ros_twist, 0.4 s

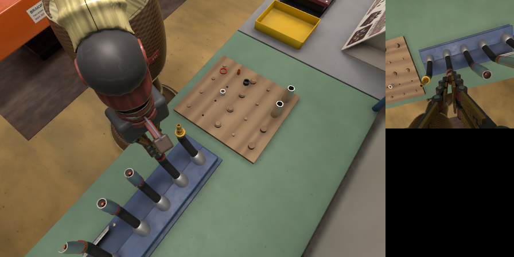R 510 -316 202, -1 1 -100, -27 -96 0, 6. Camera 719 -423 711, -29 33 -90, 82 58 -5

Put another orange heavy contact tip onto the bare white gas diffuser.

twist: {linear: {x: 0.001, y: -0.001, z: -0.001}, angular: {x: 0.00, y: 0.00, z: 0.00}}
gripper: {position: 0.018}
